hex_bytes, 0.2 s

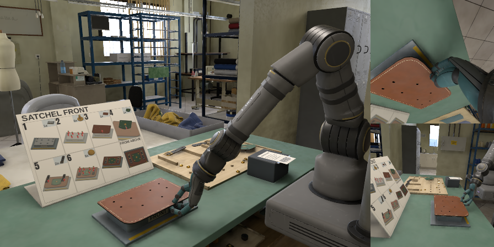R -37 387 716, -82 35 45, 11 87 -48, 0, tips 14 52 96, 21 57 107, 4 65 104. Base. Camera 450, 0 24 97, 100 1 0

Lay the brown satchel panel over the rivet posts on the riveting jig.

80880A812800800800FFF800800800800800800800800800800800800
